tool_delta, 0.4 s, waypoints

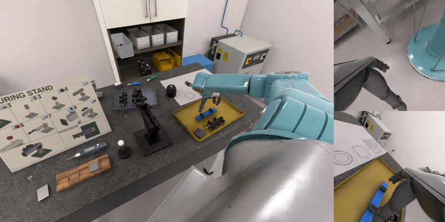R 224 549 587, 0 100 0, 84 0 54, 96, tips 15 -10 124, 22 101 126, 4 103 125. L -198 895 -341, 35 88 -32, 66 -47 -59, 96, tips 15 12 123, 21 -106 124, 4 -106 125. Base. Head -48 45. Camera 1477, 0 71 71, 100 0 0

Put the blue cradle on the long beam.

R501501542500500499500t500500500i500502500m500499500 L500500500 B500500500 E499501
